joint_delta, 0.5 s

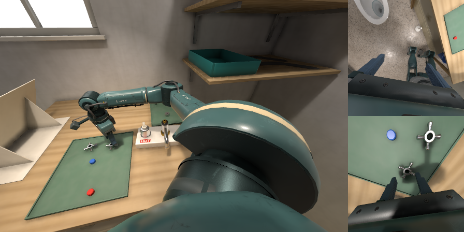R joints 78 44 -82 86 -98 90 -37, 518 -249 881, -1 0 -100, 98 -20 -1, 50. L joints -6 124 38 118 -46 96 -136, 307 281 1162, 0 0 -100, 0 -100 0, 110. Torso joints 368. Base. Head -61 38. Camera 72 -75 1309, 39 -69 -61, -87 -49 0

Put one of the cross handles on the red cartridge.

R492487497483492485486500
